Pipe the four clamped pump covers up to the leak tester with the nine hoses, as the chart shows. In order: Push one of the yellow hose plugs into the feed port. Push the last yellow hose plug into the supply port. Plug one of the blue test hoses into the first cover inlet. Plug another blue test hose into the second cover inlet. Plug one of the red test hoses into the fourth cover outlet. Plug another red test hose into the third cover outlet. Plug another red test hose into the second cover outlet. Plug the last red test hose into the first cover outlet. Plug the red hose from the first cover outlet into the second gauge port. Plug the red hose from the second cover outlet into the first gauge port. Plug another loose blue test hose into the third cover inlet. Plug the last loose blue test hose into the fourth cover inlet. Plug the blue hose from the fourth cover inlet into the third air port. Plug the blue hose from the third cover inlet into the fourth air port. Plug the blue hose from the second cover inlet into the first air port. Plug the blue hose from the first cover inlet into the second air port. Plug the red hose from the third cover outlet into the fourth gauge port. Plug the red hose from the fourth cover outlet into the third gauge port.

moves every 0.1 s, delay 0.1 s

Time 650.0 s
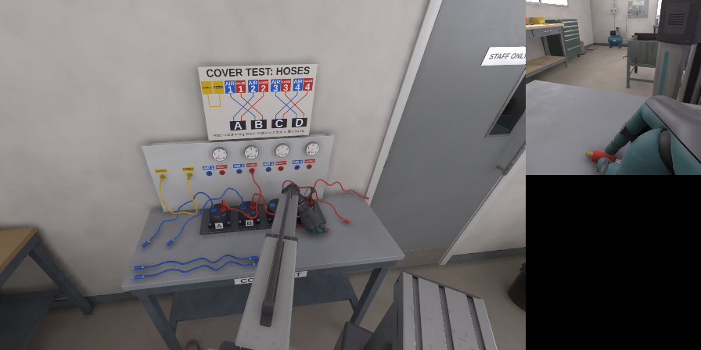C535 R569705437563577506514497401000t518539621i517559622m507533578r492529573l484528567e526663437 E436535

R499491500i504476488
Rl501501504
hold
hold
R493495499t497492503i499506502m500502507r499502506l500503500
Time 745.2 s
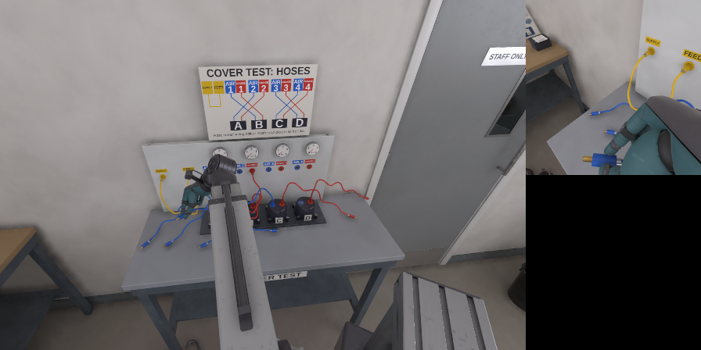C535 R432637397463578450445525580000t513536622i517557621m507532570r493529563l483529568e473598377 E436535

R511458504499503500500
R513460504499503500500
R515464504500504501500
R515467503500504501500
R516469502500504500500
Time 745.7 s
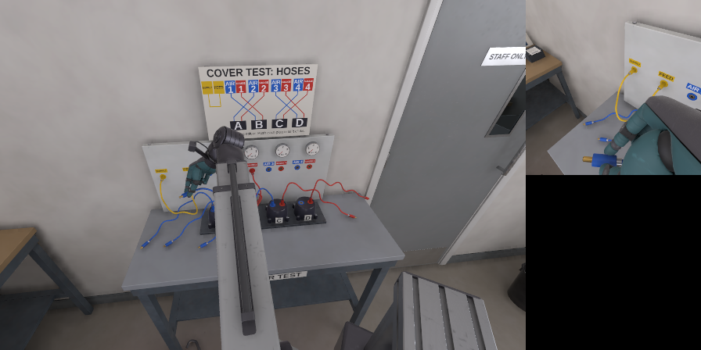C535 R439615399460578453451525583000t512536622i517557621m507532570r493529563l483529568e479581378 E436535

R518470503500504500500
R519471503500505500500
R518470503499505500500
R518470502499505500500
R518471502499504499500
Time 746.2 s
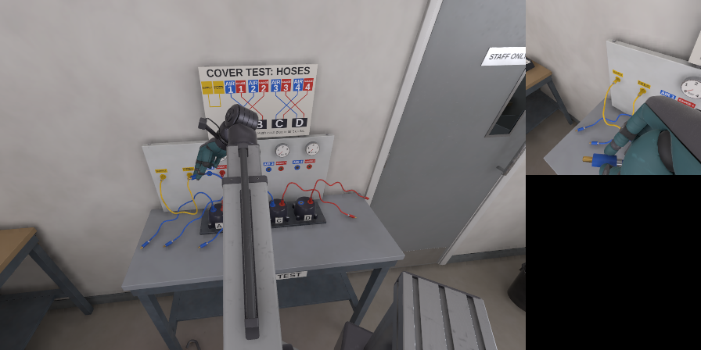C535 R449599400455578456458525587000t512536622i517557621m507532570r493529563l483529568e487567377 E436535

R516475502500504499500
R511481502500503500500
R506490501
hold
hold
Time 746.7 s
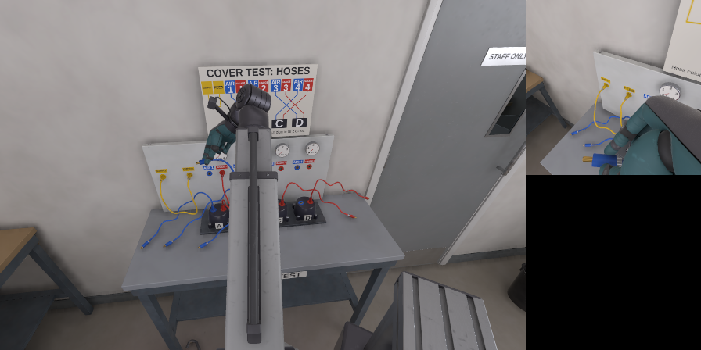C535 R456588401453578459464525590000t512536622i517557621m507532570r493529563l483529568e493557376 E436535

hold
hold
hold
hold
hold
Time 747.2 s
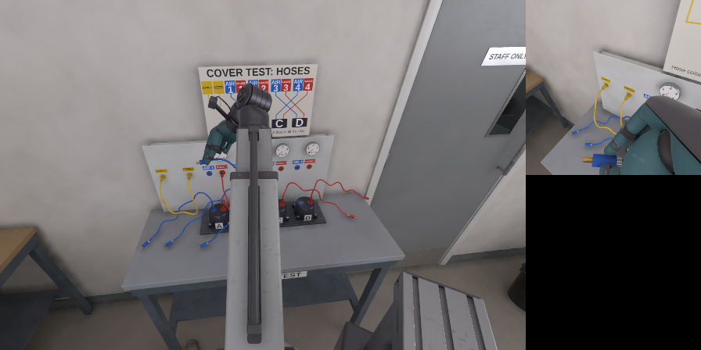C535 R456588401453578459464526590000t512536622i517557621m507532570r493529563l483529568e493557376 E436535

hold
hold
hold
hold
hold
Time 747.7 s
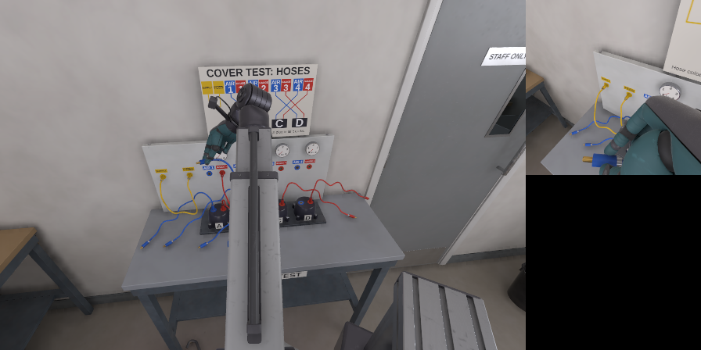C535 R456588401453578459463526590000t512536622i517557621m507532570r493529563l483529568e493557376 E436535

hold
hold
hold
hold
hold
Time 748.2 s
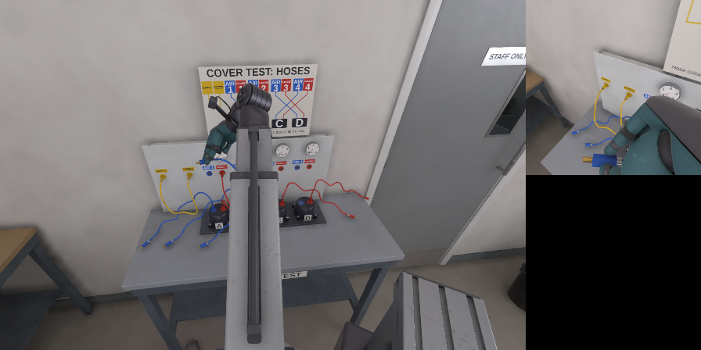C535 R456588401453578459463526590000t512536622i517557621m507532570r493529563l483529568e493557376 E436535

hold
hold
hold
hold
hold
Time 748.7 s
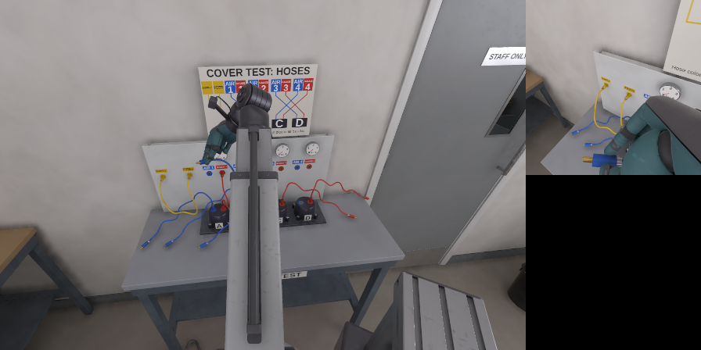C535 R456588401453578459463526590000t512536622i517557621m507532570r493529563l483529568e493557376 E436535

hold
hold
hold
hold
hold
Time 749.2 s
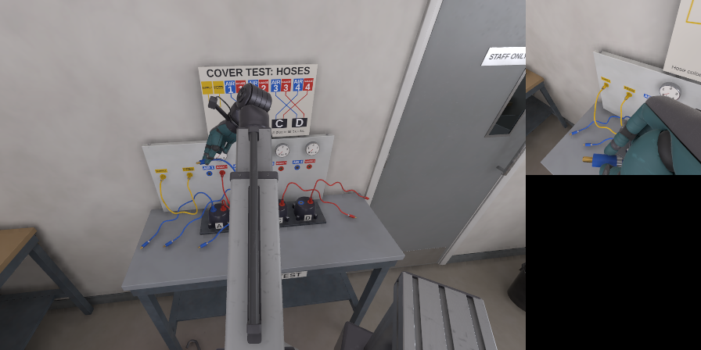C535 R456588401453578459464526590000t512536622i517557621m507532570r493529563l483529568e493557376 E436535

hold
hold
hold
hold
hold
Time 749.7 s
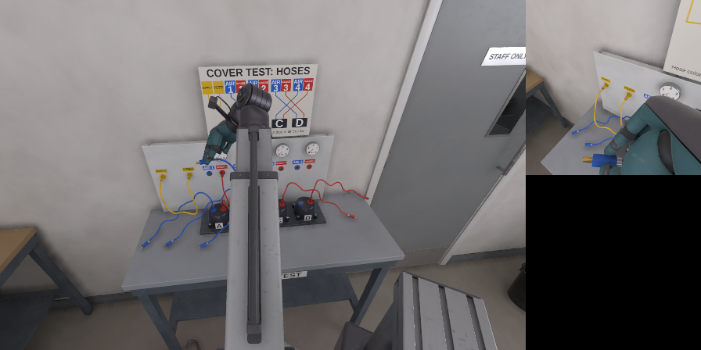C535 R456588401453578459463526590000t512536622i517557621m507532570r493529563l483529568e493557376 E436535

hold
hold
hold
hold
hold
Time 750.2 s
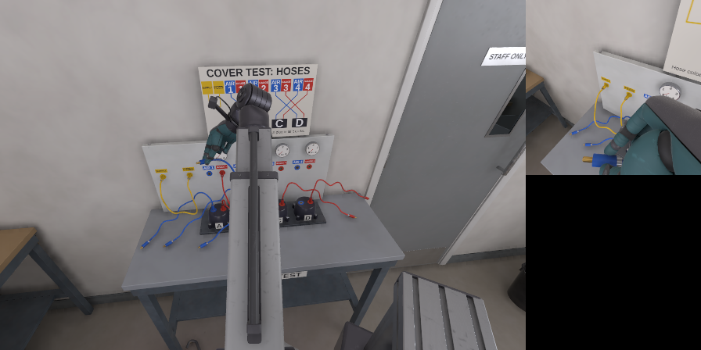C535 R456588401453578459463526590000t512536622i517557621m507532570r493529563l483529568e493557376 E436535

R508503497498503498500
R518507492497506497500
R527512488496509497500
R531516486494511497500
R525522488493511496500
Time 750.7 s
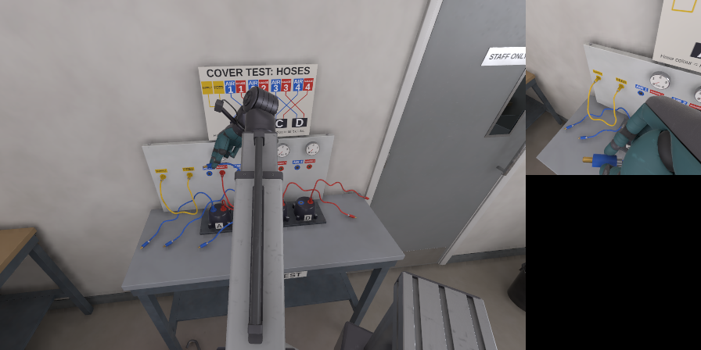C535 R463590398452578459471530591000t512536622i517557621m507532570r493529563l483529568e498559372 E436535

R514527491493510496500
R498531496494506497500
R485532501495502498500
R478531504495500499500
R477530505496500499500
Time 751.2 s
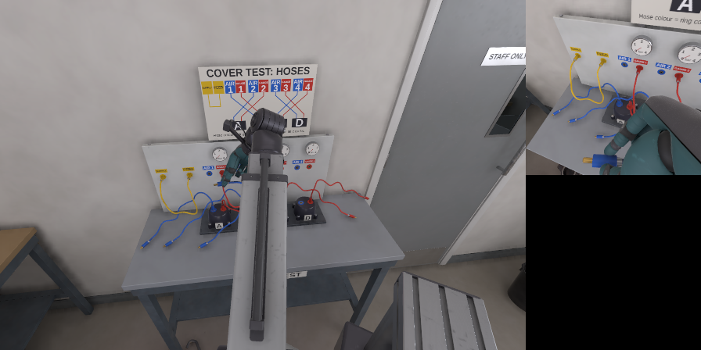C535 R469603394449575458485541590000t512536622i517557621m507532570r493529563l483529568e499570369 E436535

R477529505497500499500
R476529503497500498500
R472530502497501499500
R469530502
R466530501
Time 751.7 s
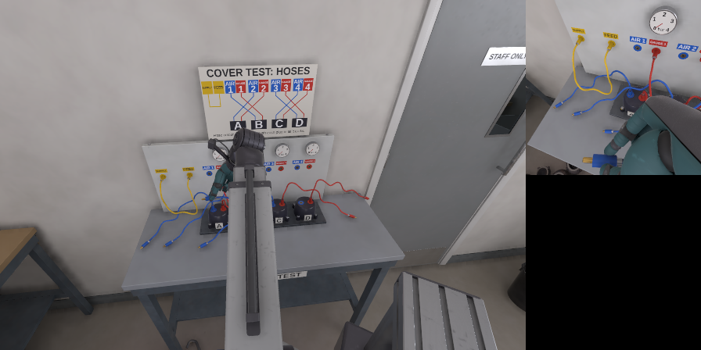C535 R455621396451572452486548587000t512536622i517557621m507532570r493529563l483529568e489582372 E436535

R465530501500501499500
R464530500
R463530500500502500500
R463530500
R464530501501501500500
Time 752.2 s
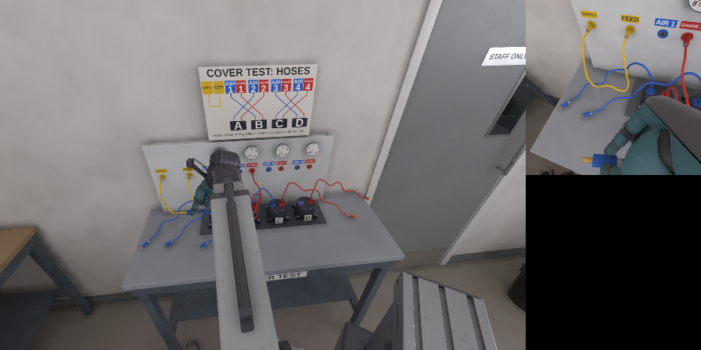C535 R437637396450572452488549586000t512536622i517557621m507532570r493529563l483529568e474596372 E436535

R464531501501501500500
R464531500501502500500
R466531498502502500500
R469531497503501500500
R472532497503501500500
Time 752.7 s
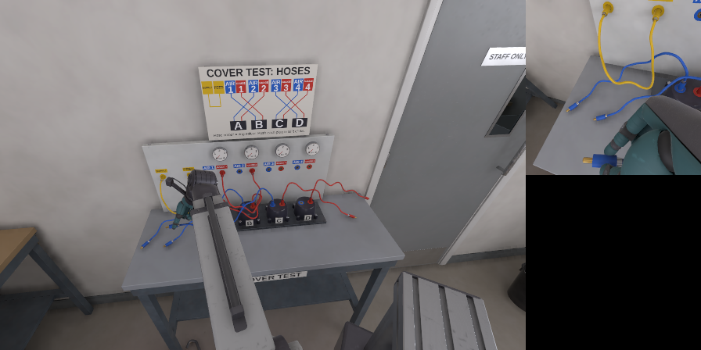C535 R421652396449572453489549587000t512536622i517557621m507532570r493529563l483529568e459609371 E436535

R473532496504502500500
R473532496504502500500
R473532495504502500500
R473532495504501500500
R473532495504501501500
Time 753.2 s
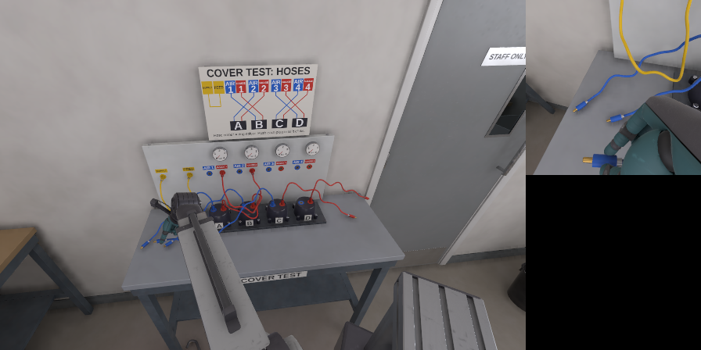C535 R406669394448575458491544590000t512536622i517557621m507532570r493529563l483529568e448623367 E436535

R476531496504501501500
R479528495504501500500
R482524495504502500500
R485521495505502500500
R487519495505502500500
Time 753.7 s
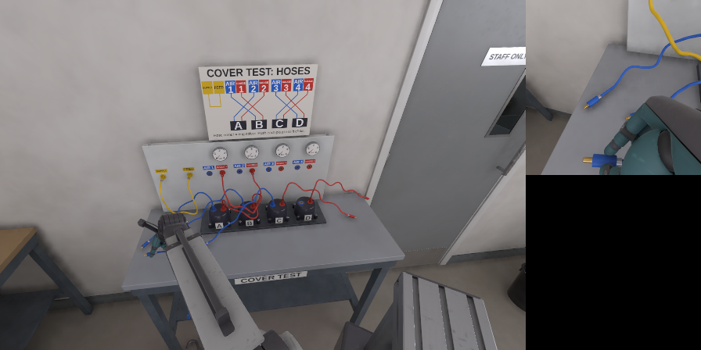C535 R393686391447577465493537593000t512536622i517557621m507532570r493529563l483529568e439636362 E436535

R488519495505502500500
R488519496505502500500
R488520495505501500500
R488520496504501500500
R489519496504501501500
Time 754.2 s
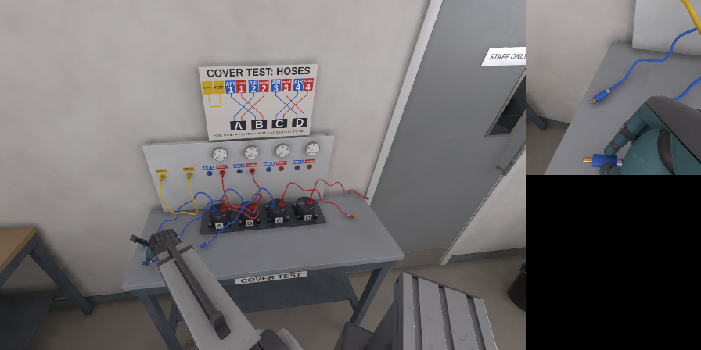C535 R387696389446580474496529596000t512536622i517557621m507532570r493529563l483529568e433645356 E436535

R491517497504501501500
R493513498
R496507499501500500500
hold
R500500501
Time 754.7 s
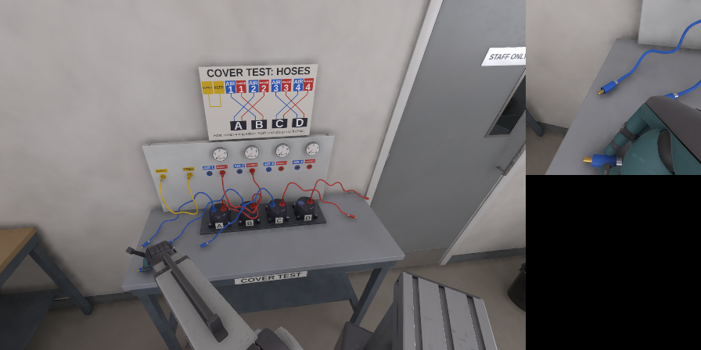C535 R382704388445581479497523597000t512536622i517557621m507532570r493529563l483529568e430652353 E436535

hold
hold
hold
hold
hold
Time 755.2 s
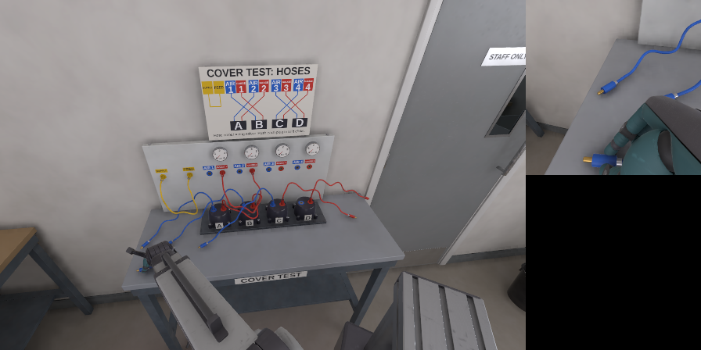C535 R383704388445581479497523597000t512536622i517557621m507532570r493529563l483529568e430652353 E436535

hold
hold
hold
hold
R500501502
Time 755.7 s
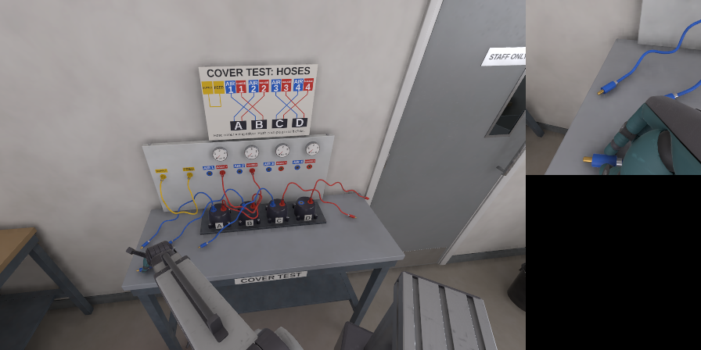C535 R383704388445581479497523597000t512536622i517557621m507532570r493529563l483529568e430652353 E436535

hold
R499500501
hold
hold
hold
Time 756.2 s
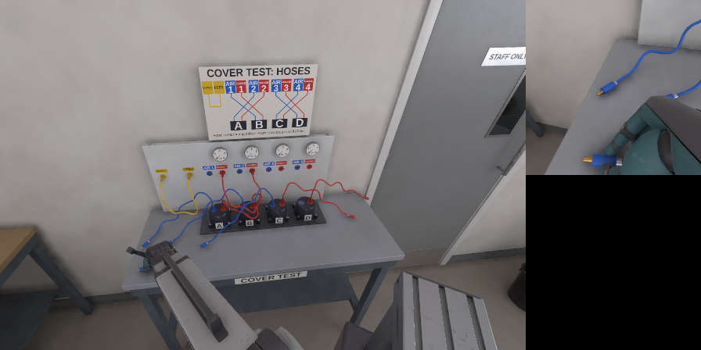C535 R383704388445581479497523597000t512536622i517557621m507532570r493529563l483529568e430652353 E436535

hold
hold
hold
hold
hold
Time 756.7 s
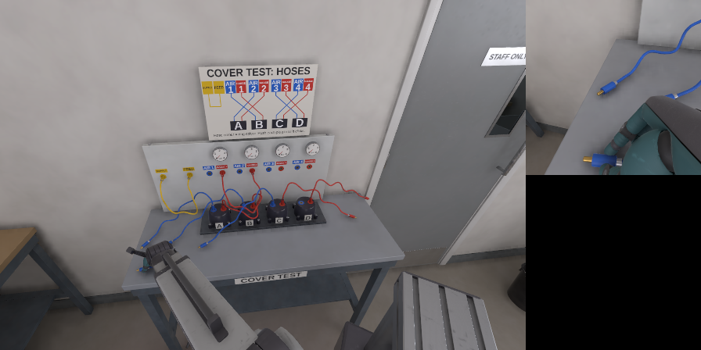C535 R383704388445581479497523597000t512536622i517557621m507532570r493529563l483529568e430652353 E436535

hold
hold
hold
hold
hold
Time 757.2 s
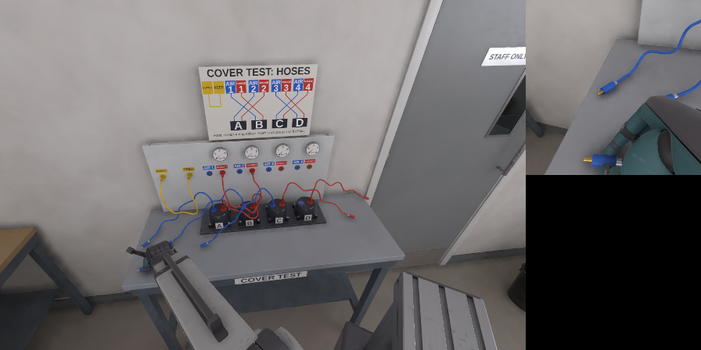C535 R383704388445581479497523597000t512536622i517557621m507532570r493529563l483529568e430652353 E436535

hold
hold
hold
hold
hold
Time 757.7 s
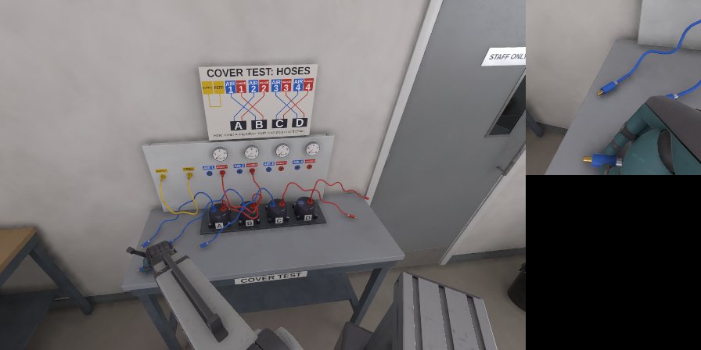C535 R383704388445581479497523597000t512536622i517557621m507532570r493529563l483529568e430652353 E436535

hold
hold
hold
hold
hold
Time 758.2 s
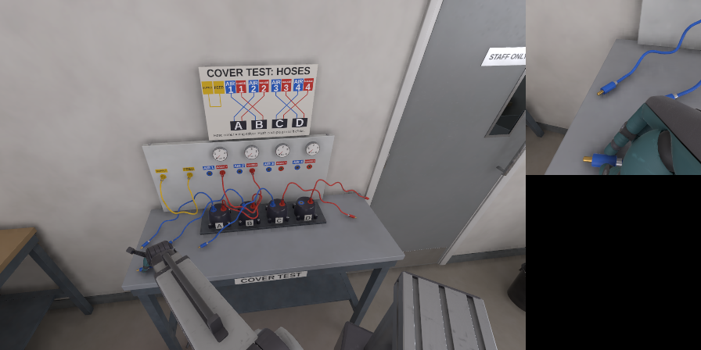C535 R383704388445581479497523597000t512536622i517557621m507532570r493529563l483529568e430652353 E436535

hold
hold
hold
hold
hold
